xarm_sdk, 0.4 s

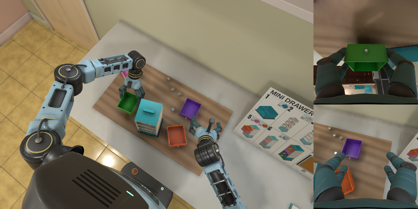R 470 -131 999, 68 18 -71, 26 -97 0, 92, tips 18 -54 131, 19 54 131, -19 54 131, -19 -55 131. L 442 254 907, -49 -8 -87, 9 -100 4, 79, tips 19 48 131, 19 -47 132, -19 -47 132, -19 48 132. Base. Camera 160 -69 1855, 31 19 -93, 50 -86 0
right.set_servo_cartesian([470.0, -130.8, 999.1, 180.0, -44.8, 15.0])
right.set_gripper_position(698)
right.move_thumb(18.3, -53.8, 131.0)
right.move_index(18.6, 54.2, 131.1)
right.move_middle(-18.6, 54.4, 130.9)
right.move_ring(-18.6, -54.6, 131.2)
left.set_servo_cartesian([441.7, 253.8, 906.9, 177.6, 29.9, 3.9])
left.set_gripper_position(599)
left.move_thumb(18.8, 48.2, 131.3)
left.move_index(18.6, -46.8, 131.8)
left.move_middle(-18.6, -46.7, 131.7)
left.move_ring(-18.6, 48.3, 131.6)
base.move(0.0, 0.0, 0.0)

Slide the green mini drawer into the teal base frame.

right.set_servo_cartesian([470.2, -130.8, 999.1, 180.0, -44.8, 15.0])
right.set_gripper_position(699)
right.move_thumb(18.4, -54.0, 131.0)
right.move_index(18.6, 54.5, 131.0)
right.move_middle(-18.6, 53.7, 131.2)
right.move_ring(-18.6, -53.9, 130.7)
left.set_servo_cartesian([433.8, 259.4, 907.3, 172.0, 23.5, -14.0])
left.set_gripper_position(487)
left.move_thumb(18.8, 34.0, 131.1)
left.move_index(18.6, -24.3, 130.4)
left.move_middle(-18.6, -23.2, 130.4)
left.move_ring(-18.6, 24.9, 130.5)
base.move(0.0, -0.1, 0.0)
